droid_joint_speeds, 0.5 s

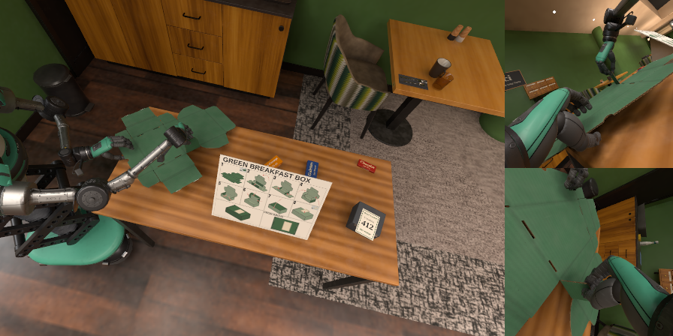R joints 83 24 -37 51 77 -85 -101, 716 -190 118, 50 0 -87, -24 96 -14, 0, tips 15 39 123, 20 52 125, 4 51 124, -12 45 121, -28 49 109. L joints 50 20 -85 119 -43 -88 91, 467 -74 48, 71 -18 -69, -70 -8 -70, 48, tips 15 -15 124, 21 -78 125, 4 -79 125, -12 -79 122, -27 -81 110. Torso joints 168. Base. Camera 566 -849 1065, 31 38 -87, 86 -51 9

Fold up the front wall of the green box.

[0.00, 0.00, 0.00, 0.00, 0.00, 0.00, 0.00, 1.00, -0.002, -0.002, 0.002, 0.000, 0.000, 0.000, 0.000, 0.000, 0.000, 0.002, -0.005, -0.002, 0.000, 0.000, 0.000, 0.00, 0.00, 0.00, 0.00, 0.00, 0.00, 0.00, 0.61, 0.000, -0.009, 0.000, 0.000, 0.013, 0.000, 0.000, 0.013, 0.000, 0.000, 0.011, 0.000, 0.000, 0.008, 0.000, 0.000, 0.000, 0.000, 0.000]
